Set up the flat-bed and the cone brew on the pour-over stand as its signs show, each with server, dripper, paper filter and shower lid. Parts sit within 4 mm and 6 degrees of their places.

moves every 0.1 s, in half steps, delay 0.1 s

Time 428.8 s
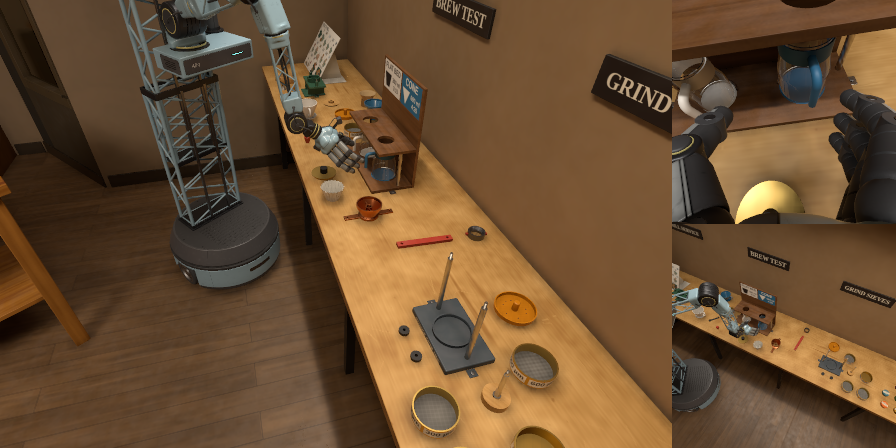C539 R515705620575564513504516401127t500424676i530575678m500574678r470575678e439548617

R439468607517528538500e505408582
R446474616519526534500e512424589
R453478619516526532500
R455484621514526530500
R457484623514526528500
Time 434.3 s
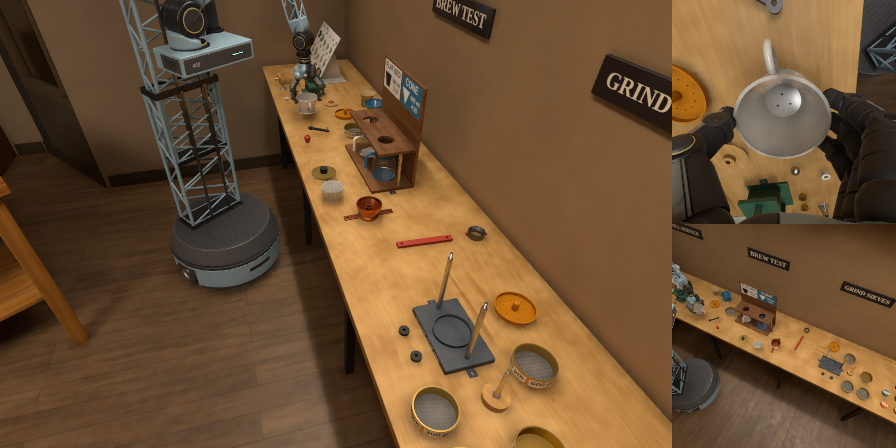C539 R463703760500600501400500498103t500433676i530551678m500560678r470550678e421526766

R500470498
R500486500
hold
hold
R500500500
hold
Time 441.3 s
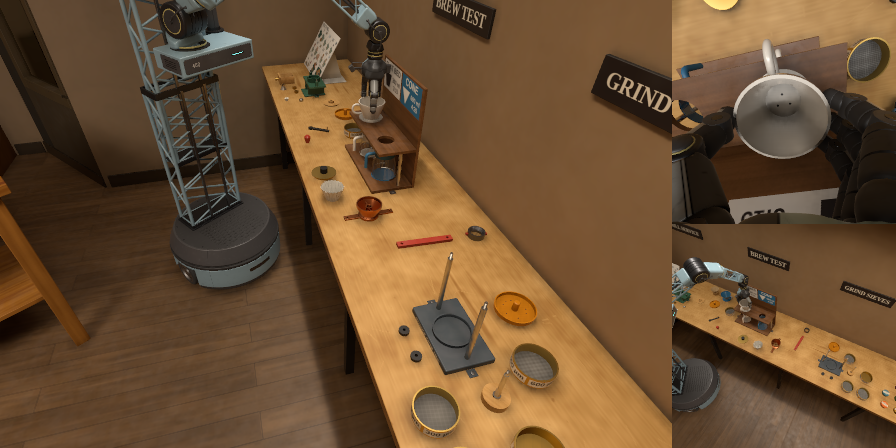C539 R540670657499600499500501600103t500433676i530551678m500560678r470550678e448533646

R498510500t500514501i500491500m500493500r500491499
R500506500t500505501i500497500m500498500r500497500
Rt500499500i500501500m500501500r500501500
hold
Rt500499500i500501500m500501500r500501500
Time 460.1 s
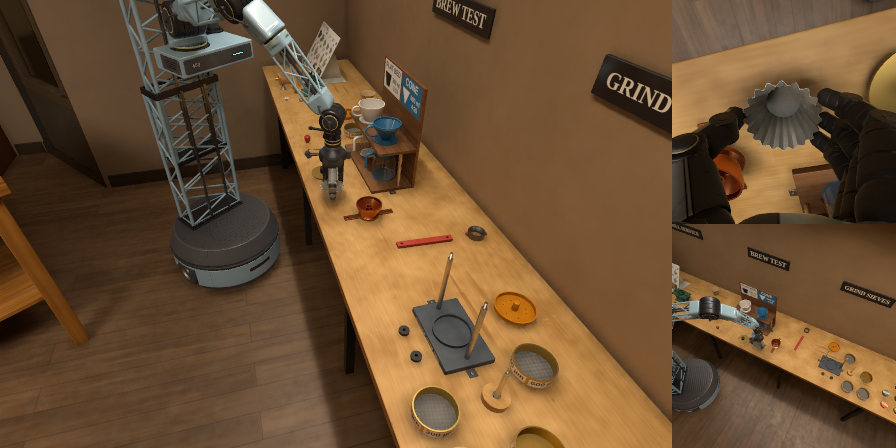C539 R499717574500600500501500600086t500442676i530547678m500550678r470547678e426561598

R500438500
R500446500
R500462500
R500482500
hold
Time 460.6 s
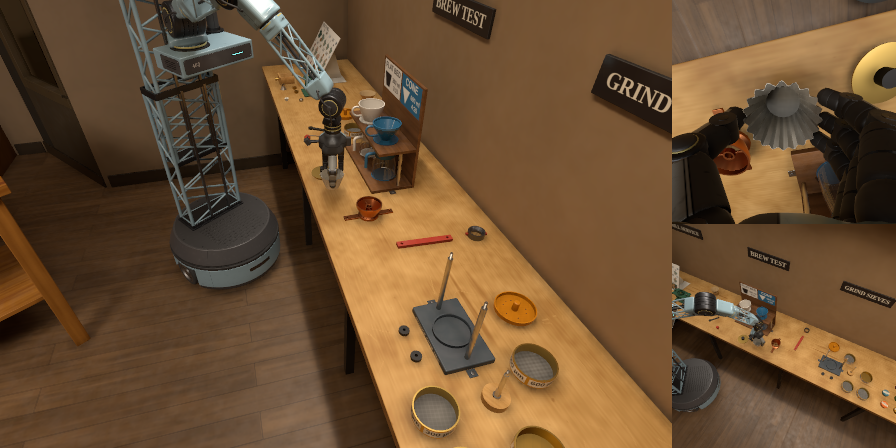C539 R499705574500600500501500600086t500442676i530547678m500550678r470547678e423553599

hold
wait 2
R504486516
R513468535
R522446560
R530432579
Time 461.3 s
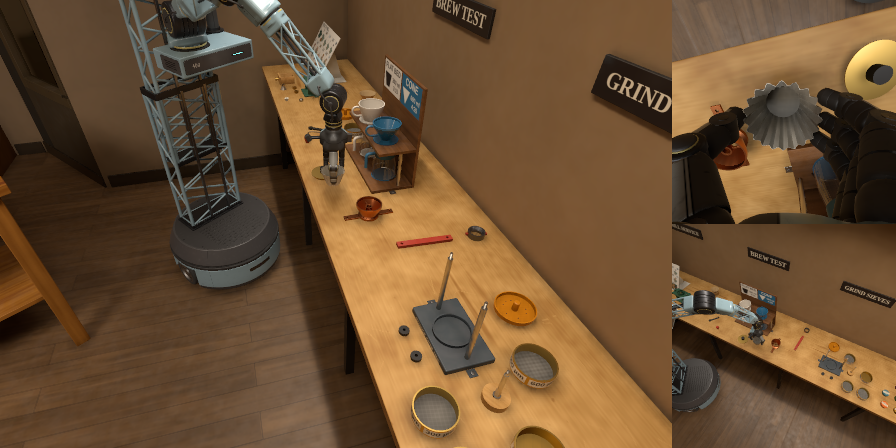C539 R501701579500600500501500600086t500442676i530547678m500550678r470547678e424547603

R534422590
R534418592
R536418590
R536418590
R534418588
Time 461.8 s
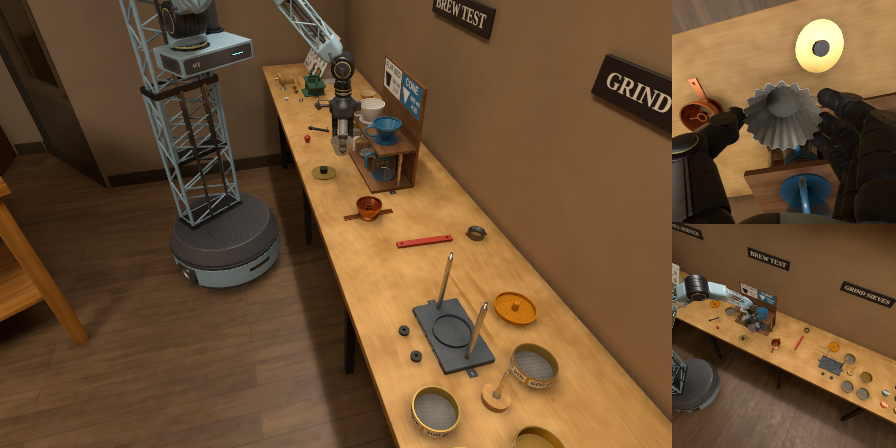C539 R510679604500600500501500600086t500442676i530547678m500550678r470547678e427530618

R536418590
R538422594
R541428596
R543440601e514478547
R548452605500498500500
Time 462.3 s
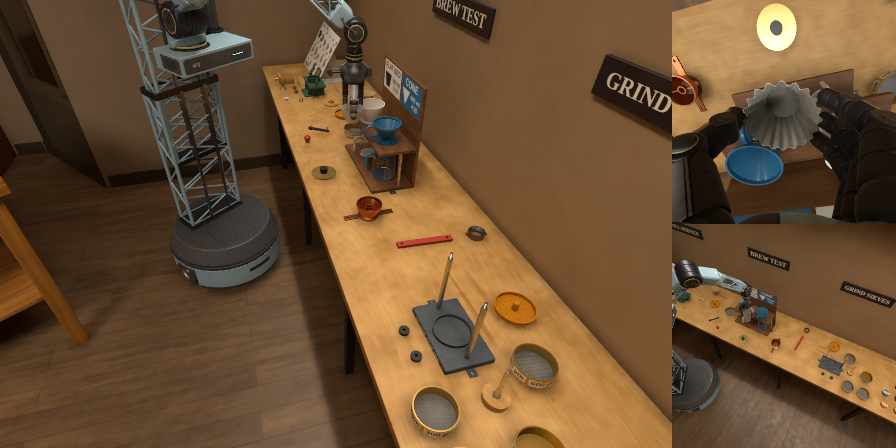C539 R521658629500600500501500600086t500442676i530547678m500550678r470547678e429519633

R552468606
R550482602
R541494579
R527500553
R513502523
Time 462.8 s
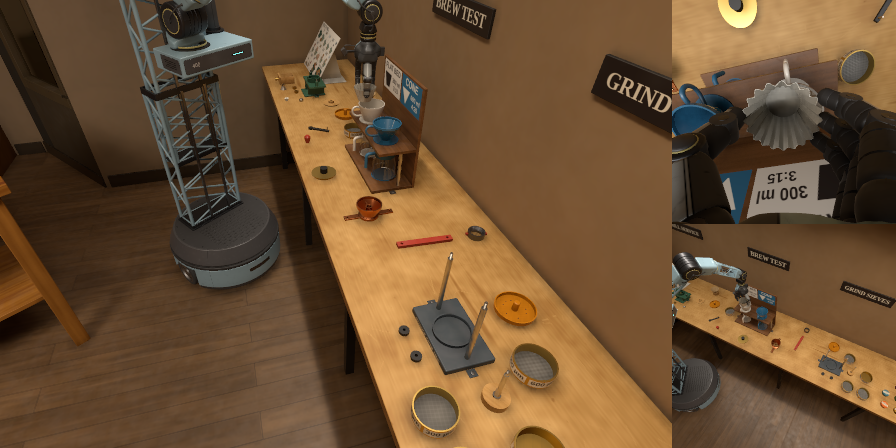C539 R533652654500600499500501600086t500442676i530547678m500550678r470547678e436520643

R503502508
hold
hold
hold
hold
R498500496
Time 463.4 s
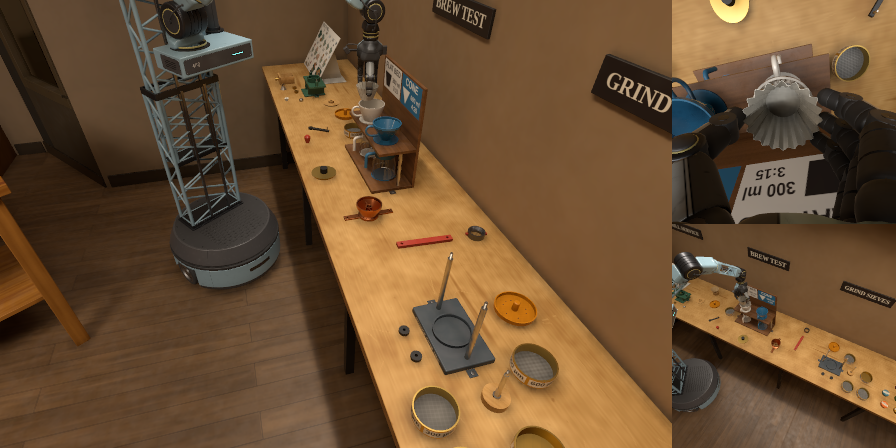C539 R535652657500600500500500600086t500442676i530547678m500550678r470547678e438521645

R497500494
hold
hold
hold
R506508501
R514518502
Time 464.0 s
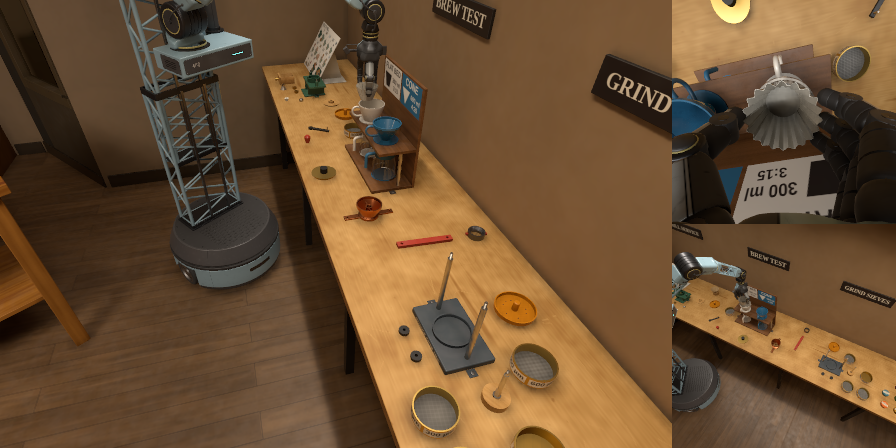C539 R535652656500600500500500600086t500442676i530547678m500550678r470547678e438521644

R523530505
R529538506500502500500
R521542505
R510538503
R502528500
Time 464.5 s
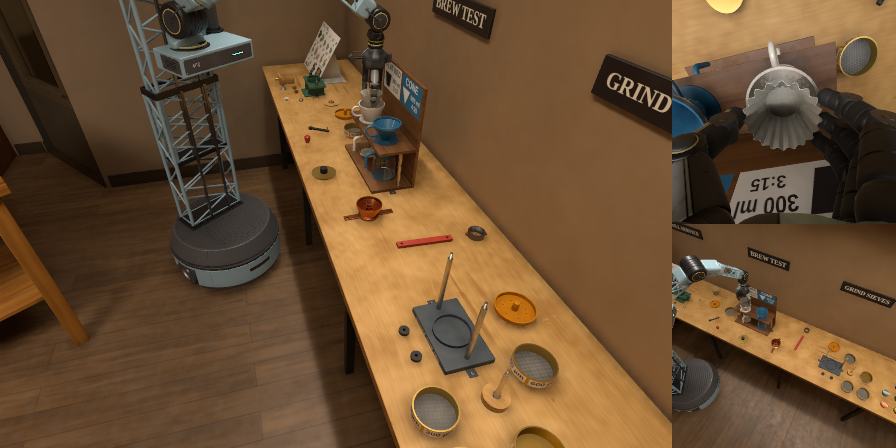C539 R540662657499600500501500600086t500442676i530547678m500550678r470547678e445530645

R500518498m500498500
R500510500t500501500m500499500
R500504502t500499500m500501500
Ri500501500r500501500
R498500500t500498500i500502500m500501500r500502500
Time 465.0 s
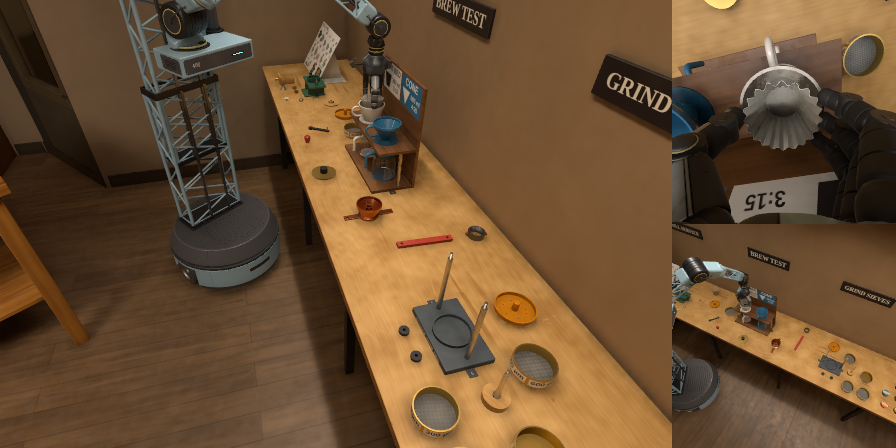C539 R541665658500600500501500600087t500441676i530547678m500551678r470547678e446531645

Rt500498500m500501500
Rt500496500i500504500m500503500r500504500
R500500498t500494500i500509500m500508500r500509500
Ri500512500m500508500r500511500
Rt500497500r500509500
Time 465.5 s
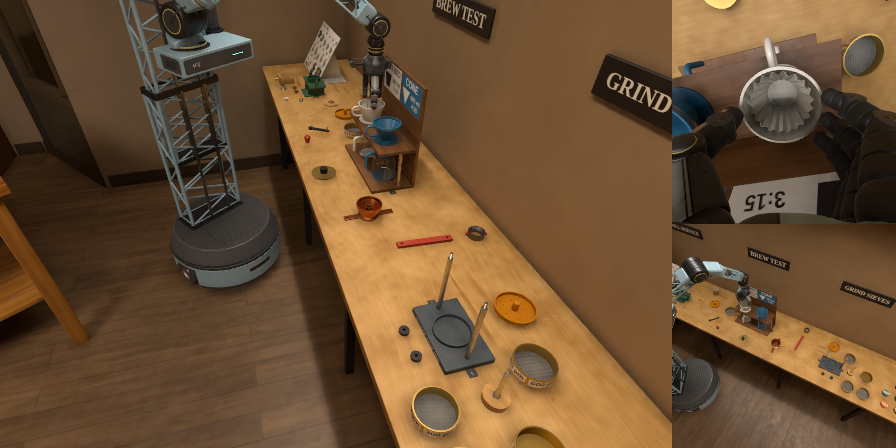C539 R540666657500600500501500600099t500436676i530555678m500558678r470556678e446531645

Rt500500499
R500494500t500502500
R500484500
R498470500
R498456502
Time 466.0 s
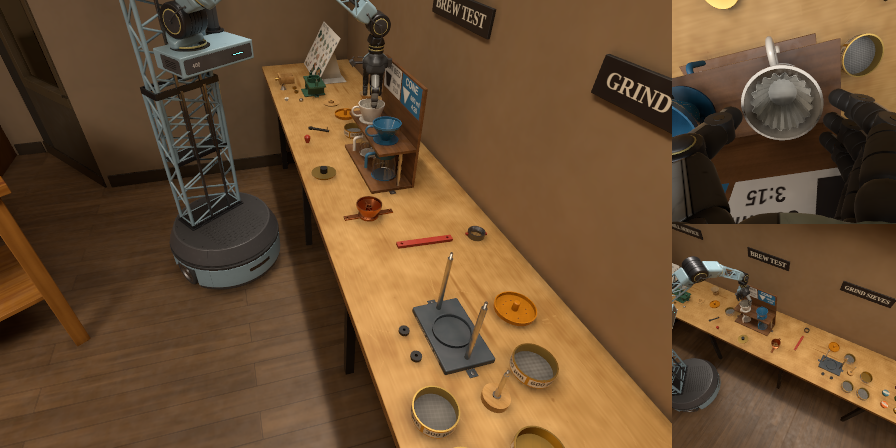C539 R540662657500600500501500600100t500437676i530560678m500560678r470560678e445529645

R494450519t500497500i500503500m500504500r500503500
R486452546t500494500i500507500m500507500r500507500
R479472571t500491500i500510500m500510500r500510500
R477494586t500489500i500511500m500511500r500511500
R474520596t500488500i500511500m500511500r500511500
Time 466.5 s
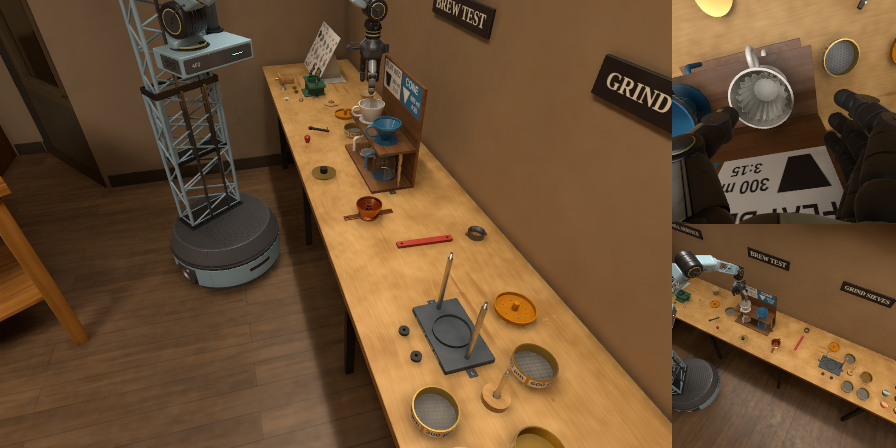C539 R537653671500600500501500600118t500429676i530570678m500570678r470570678e442521652

R471538605502498500500t500491500
R470552611
R470558611
R470560609
R471562607
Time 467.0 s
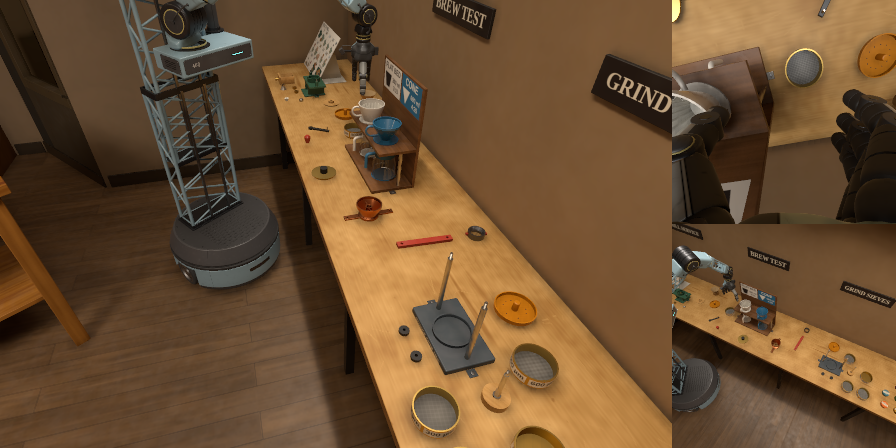C539 R529667701500600500500499600134t500420676i530577678m500577678r470577678e448523667

R471562605500500500500
R471564607
R472564609
R471564607500500500500
R473564602
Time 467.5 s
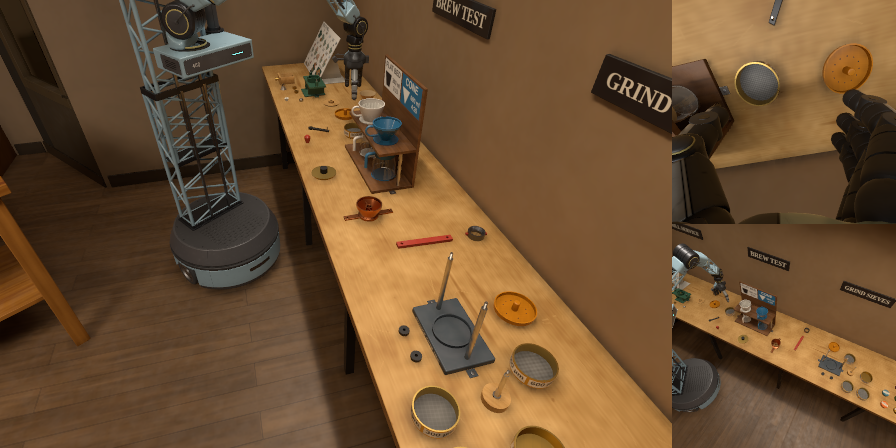C539 R522685731500600500501500600134t500420676i530577678m500577678r470577678e457532687

R473566604
R471566603
R473564602
R477554586
R484540561
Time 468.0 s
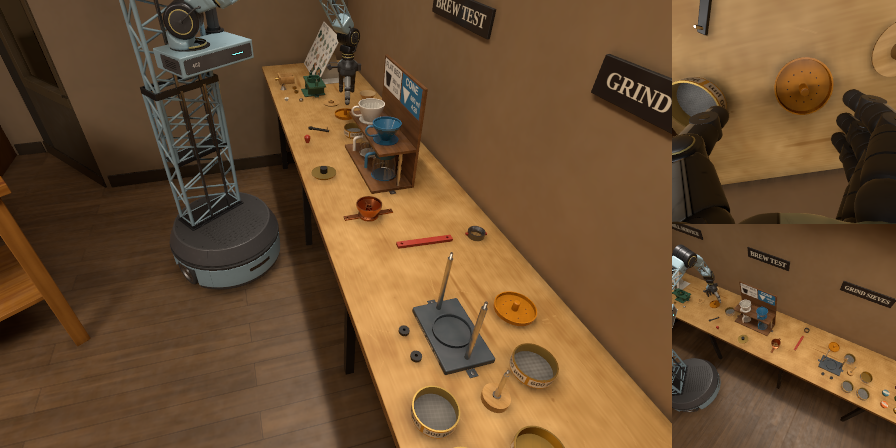C539 R515703758500600500500500600134t500420676i530577678m500577678r470577678e462544708

R492522535
R496508513
R498500502
hold
hold
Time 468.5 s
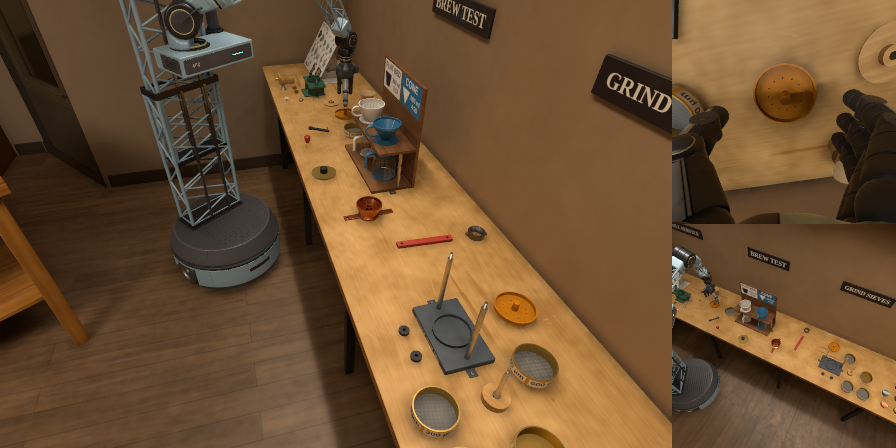C539 R514706763500600500500500600134t500420676i530577678m500577678r470577678e463547712

R500516500
R502534500
R504558499
R504572499
R500570500
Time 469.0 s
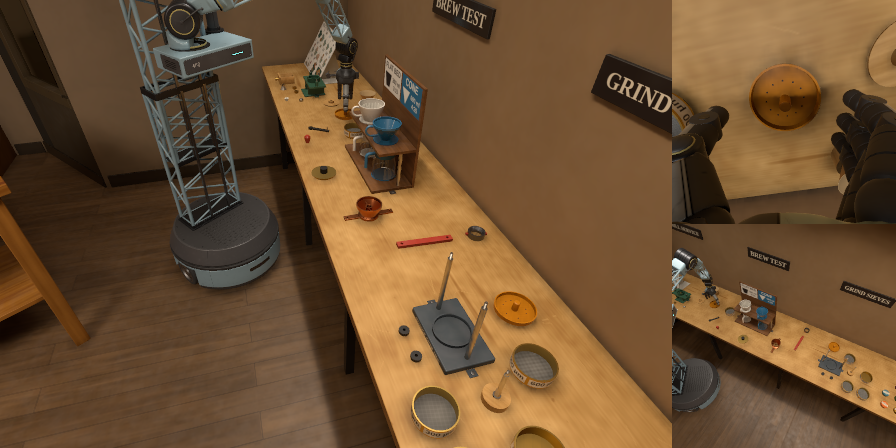C539 R515717763500600500500500600134t500420676i530577678m500577678r470577678e466556714

R500558502t500503500i500499500m500499500r500499500
R500540502t500507500i500495500m500496500r500496500
R500526500t500510500i500492500m500492500r500492500
Rt500510500i500490500m500490500r500490500
R498502498498500500500t500508500i500489500m500489500r500489500
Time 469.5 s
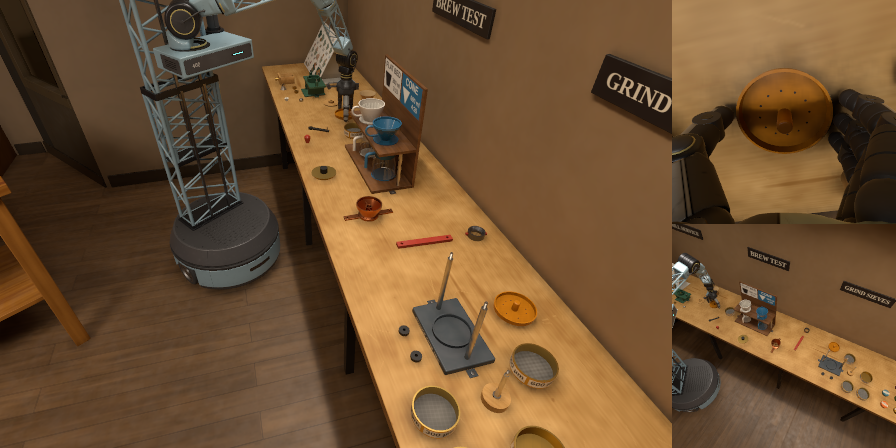C539 R515728763500600501500499600118t500429676i530569678m500570678r470570678e468564717

Rt500506500i500489500m500489500r500489500
Rt500496500i500489500m500501500r500489500
Rt500493500i500489500r500489500
Ri500489500r500489500
Rt500505500i500501500m500499500r500501500
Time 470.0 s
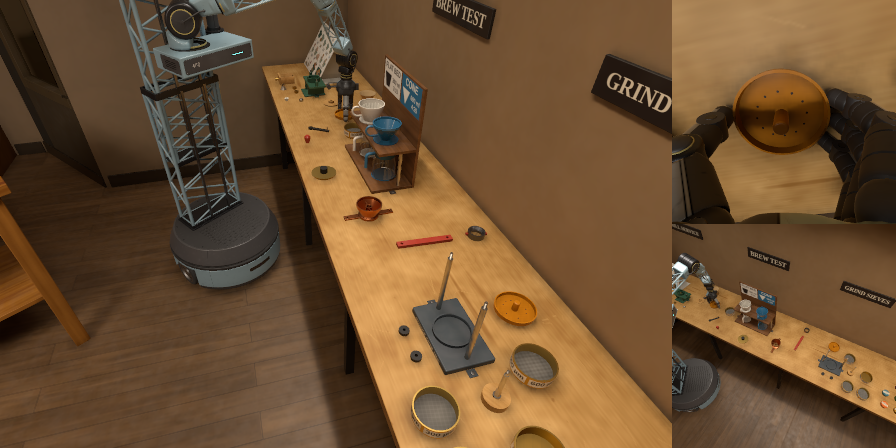C539 R515727763500600500501500600120t500425676i530554678m500567678r470553678e468564717

Rt500513501i500503500m500496500r500501500
Rt500518501i500502500m500493500r500501500
R500498500t500515501i500495500r500494500
R500486500t500514500i500489499m500491500r500489499
R500470500
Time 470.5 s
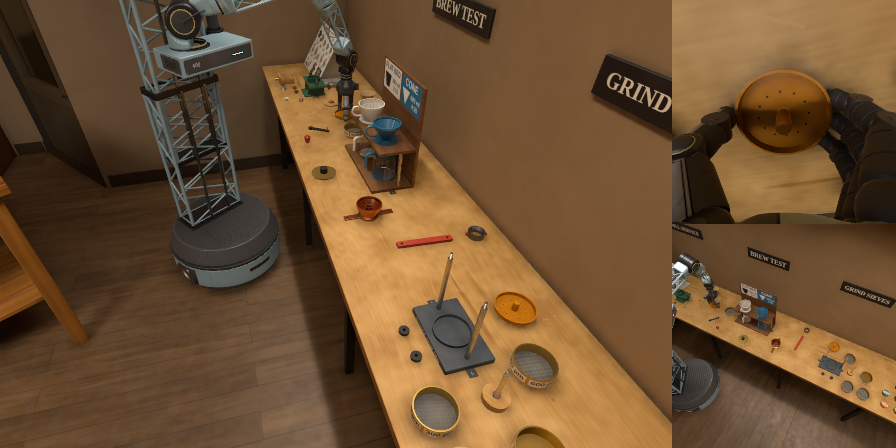C539 R515727763500600500500500600111t500432676i530558678m500565678r470556678e468563717

R500450500i500490500e492462483
R500436500t500515501m500493501r500491500e489454479
R500444498
R498462500
R500482502
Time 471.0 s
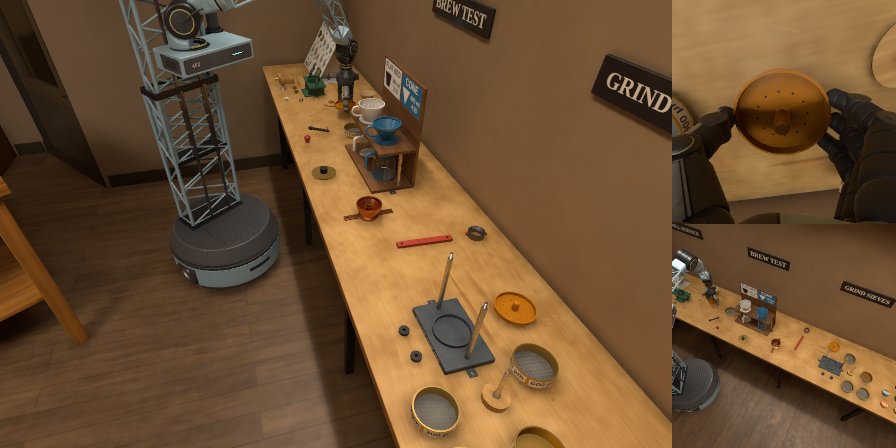C539 R515713763500600500500500600111t500430676i530556678m500564678r470555678e465553714

hold
R500498498
hold
hold
hold
hold
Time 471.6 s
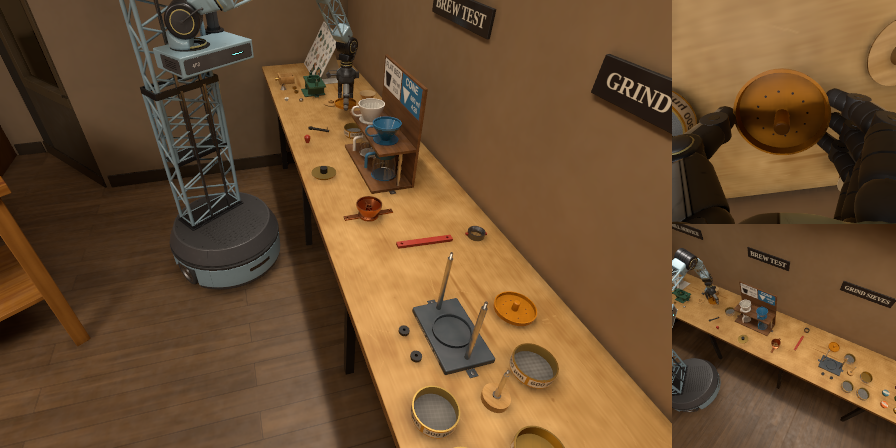C539 R515713764500600500500500600111t500430676i530556678m500564678r470555678e465552713

R498500500
hold
R500500500
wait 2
R502484482
R507468461
R511448432
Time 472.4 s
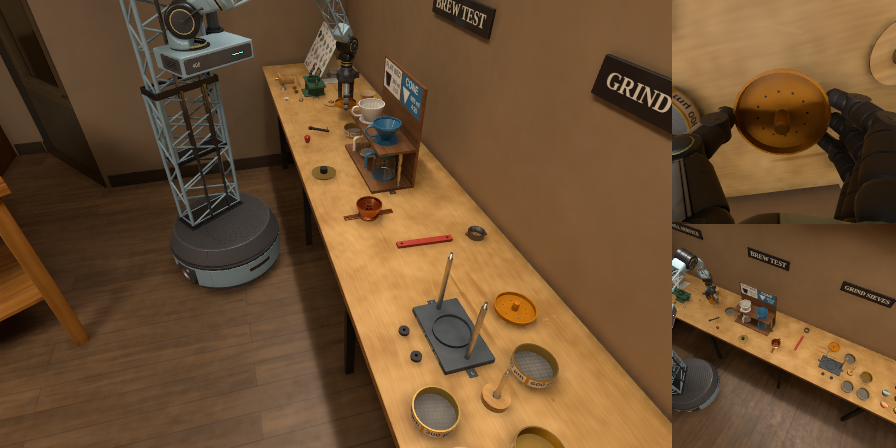C539 R516709760500600500500500600111t500430676i530556678m500564678r470555678e465550710

R515432413
R518424403
R519424397
R519424395
R519426395
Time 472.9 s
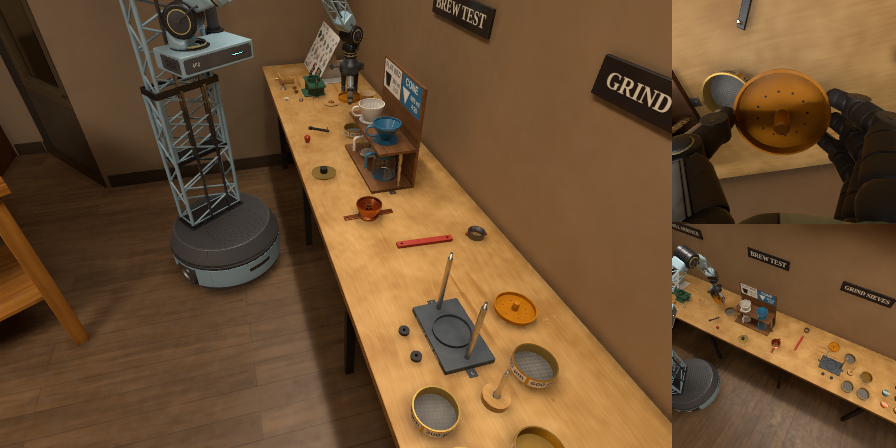C539 R520690733500600500500500600111t500430676i530556678m500564678r470555678e458534689

R518428393
R518428391
R518430391
R520432391
R522436388
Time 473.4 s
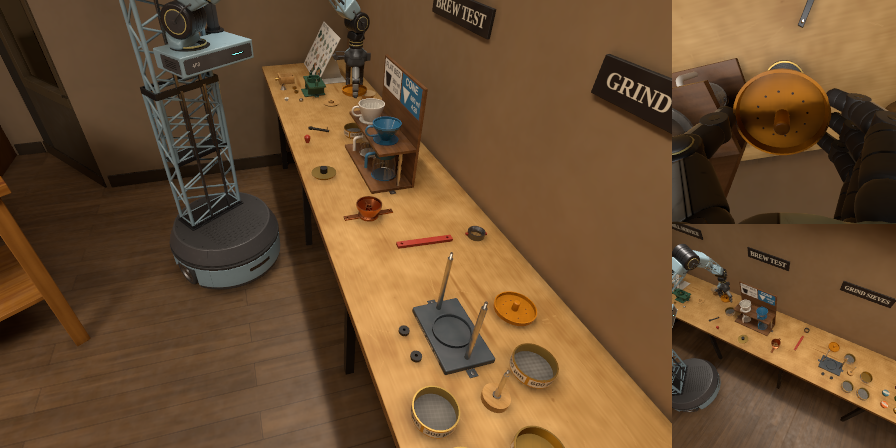C539 R525670703500600500500500600111t500430676i530556678m500564678r470555678e448523668

R522444386
R523450384
R525456382500502500500
R527466382
R527474386
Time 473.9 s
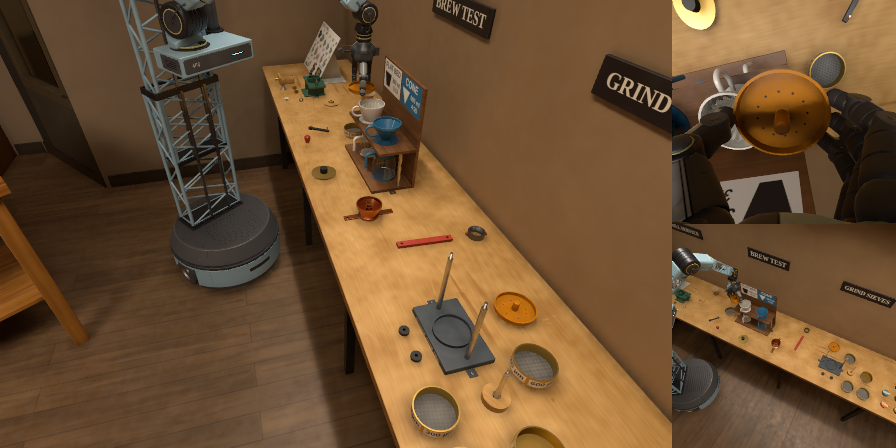C539 R531657671500600500501500600111t500430676i530556678m500564678r470555678e440520651

R523486410
R516494439
R509498473
hold
hold
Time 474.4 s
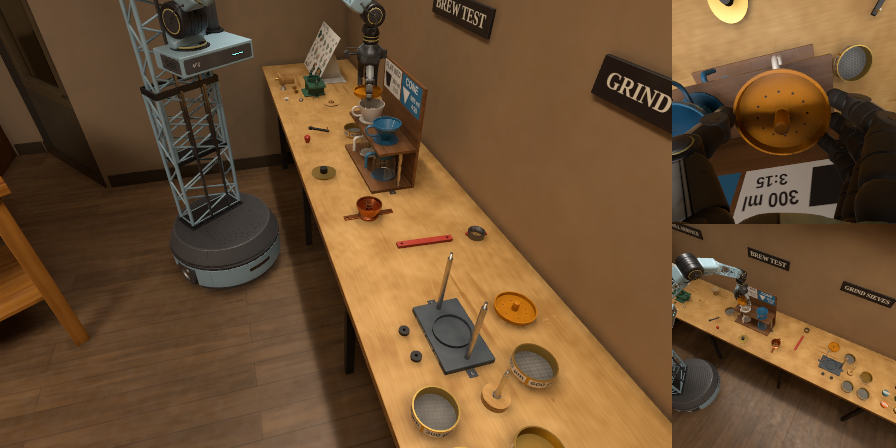C539 R535655656500600500501500600111t500430676i530556678m500564678r470555678e439522644

hold
hold
R504506499
R510514501
R519524506498498502500
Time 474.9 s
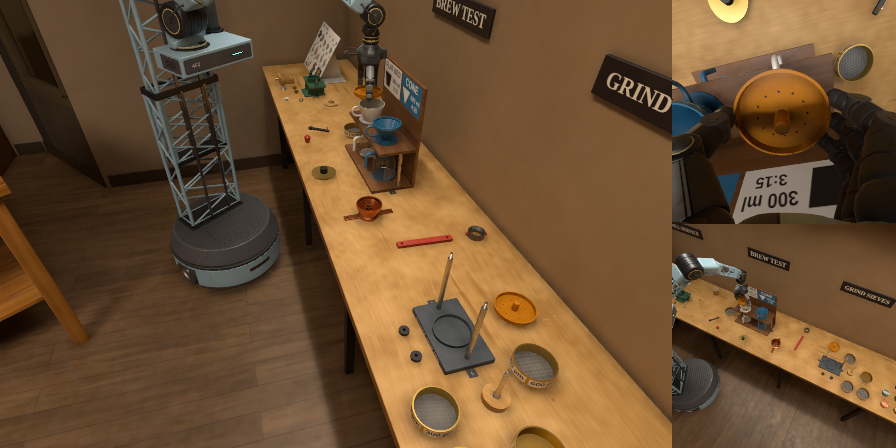C539 R536657656500600499501501600111t500430676i530556678m500564678r470555678e441524645

R523532507
R519534506
R512530502
R504524499
R500518500
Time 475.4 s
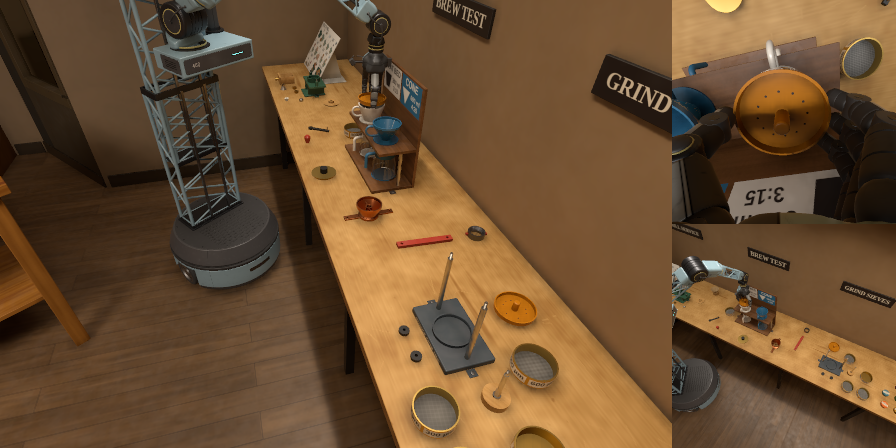C539 R540665658499600499500501600111t500430676i530556678m500564678r470555678e446531646

R498512500
R500506500t500512501i500494500m500495500r500494500
R500504500t500504500i500498500m500498500r500498500
Rt500499500i500501500m500501500r500501500
hold
Rt500499500i500501500m500501500r500501500
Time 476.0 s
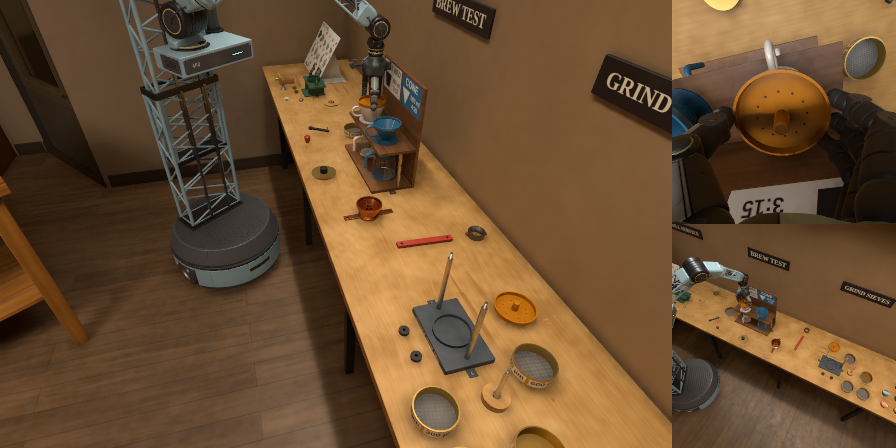C539 R540667658499600499500501600114t500428675i530557678m500565678r470556678e447532646

R500502498i500501500m500501500r500501500
Rt500497500i500503500m500503500r500503500
Rt500495500i500510500m500507500r500509500
Rt500494500i500513500m500510500r500515500
Rt500495500i500513500m500510500r500515500
Rt500498501m500506500r500509500
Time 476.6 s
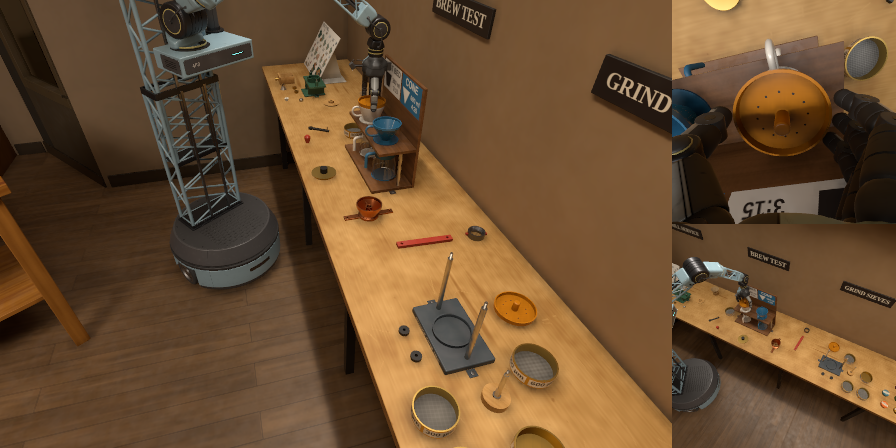C539 R540667657499600499500501600129t500423675i530570678m500575678r470570678e447532646

Rt500501501m500501500
hold
R498494500t500501500m500498500
R500484500m500498500
R500470500
R498456502
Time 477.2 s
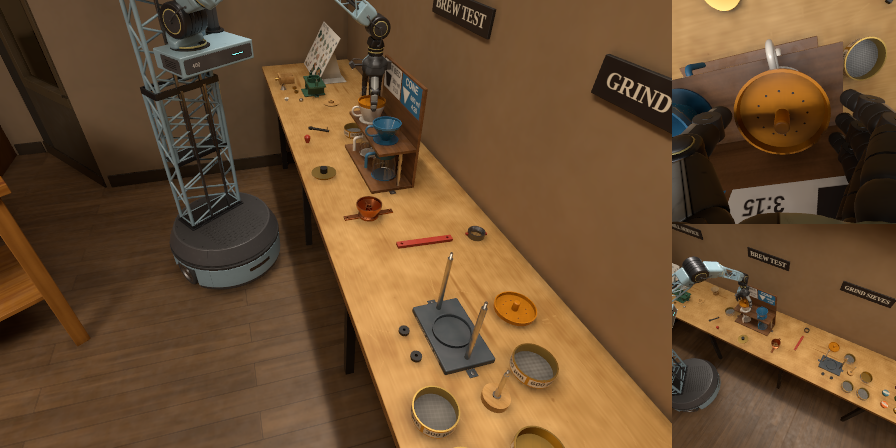C539 R540665657499600499500501600128t500424676i530574678m500575678r470574678e446530646

R492448519t500503500i500497500m500498500r500497500
R488446548502502500500t500505500i500495500m500494500r500496500
R486458576502504500500m500491500r500496500
R488476590500506500500i500495500m500496500r500495500
R491498602500508500500t500502500i500495500m500496500r500495500
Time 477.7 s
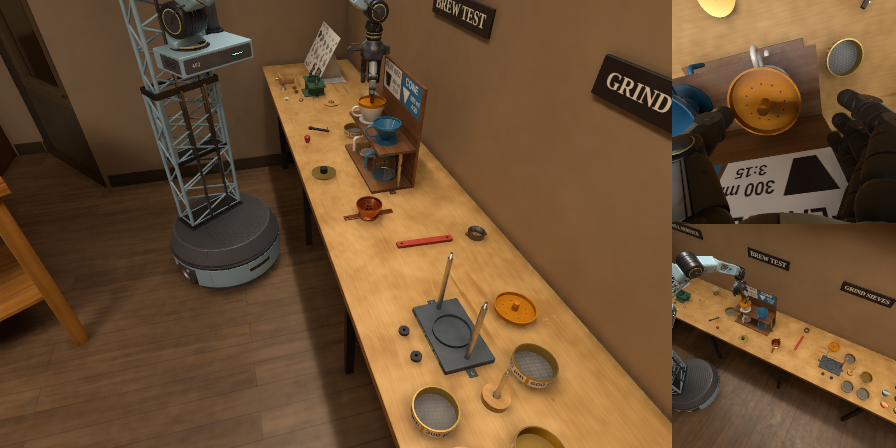C539 R538653670500600500502500600117t500428676i530569678m500568678r470570678e442521653

R499514613502512500500t500502500m500497500r500496500
R500528621502514500500t500503500
R502536621502512500500t500504500
R504538621502512500500t500501500i500499500r500499500
R505538618502514500500t500505500i500496500m500497500r500496500
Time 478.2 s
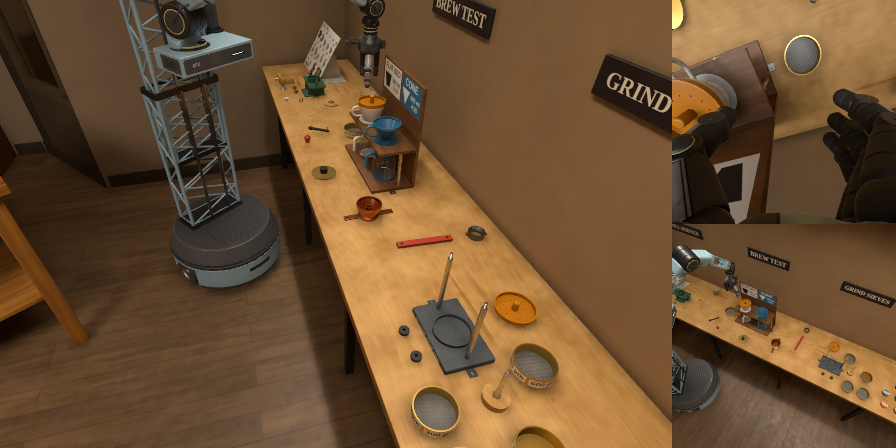C539 R538659701500600501514499599111t500431676i530565678m500565678r470565678e450524670

R506542620502514500500t500502500i500499500m500499500r500499500
R508542620502514498500t500504500i500498500m500498500r500498500
R507542618502512498500t500501500i500501500m500501500r500501500
R507542618500512498500t500499500
R507544618500514500500t500499500
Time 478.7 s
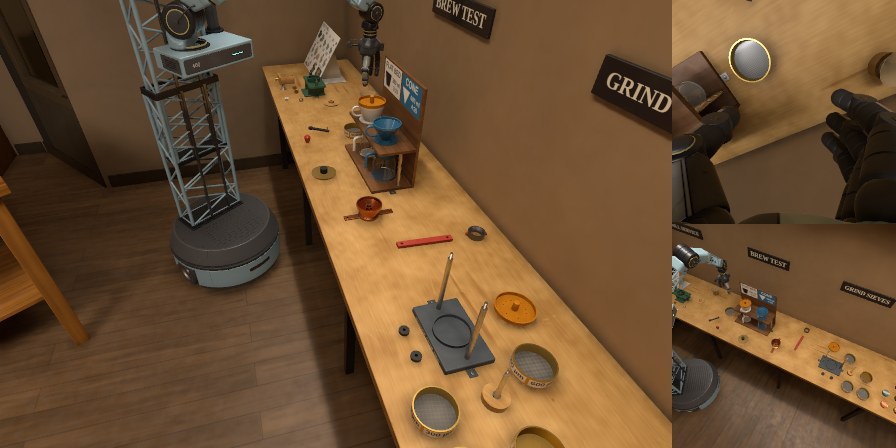C539 R540670734500600502527498596107t500434676i530563678m500564678r470563678e459534692

R507542618500514500500i500501500
R509542616500514498500
R509542618500512498500
R510542620500512500500
R509544618500514500500
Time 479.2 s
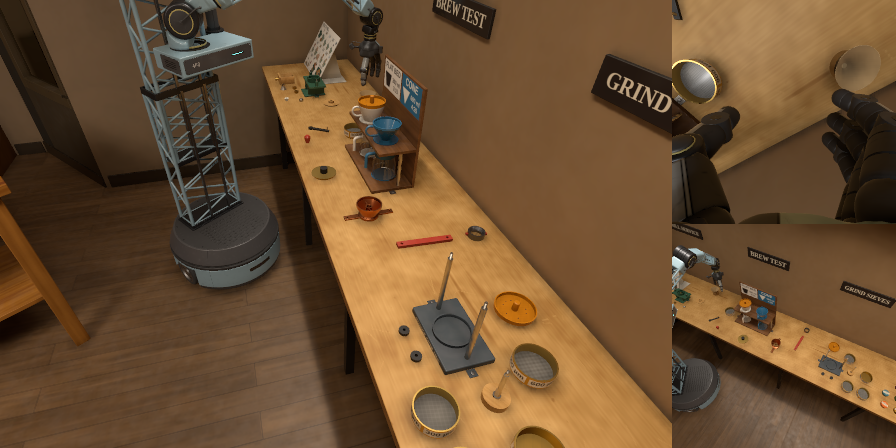C539 R543682767500600501539499592108t500433676i530564678m500564678r470564678e464551715

R509544616500514498500
R509542614500512498500
R507534598500510498500
R507526570500506498500
R505512538500504498500
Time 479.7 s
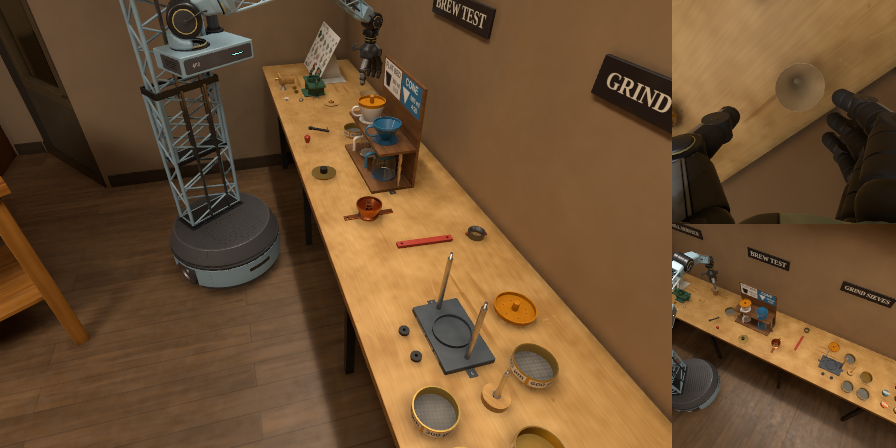C539 R546693796499600500550501587108t500433676i530564678m500564678r470564678e464571737

R500504514
hold
hold
hold
hold
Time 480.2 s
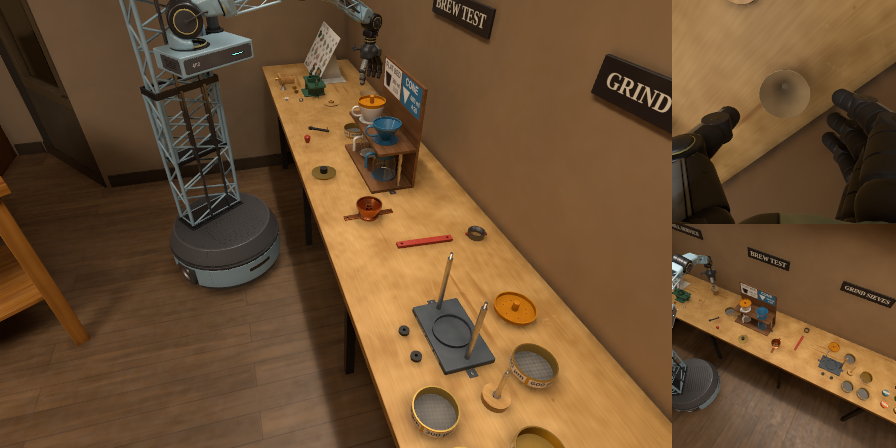C539 R546694800500600500551500586108t500433676i530564678m500564678r470564678e464573738

hold
R501496496
hold
R502498498
hold
hold
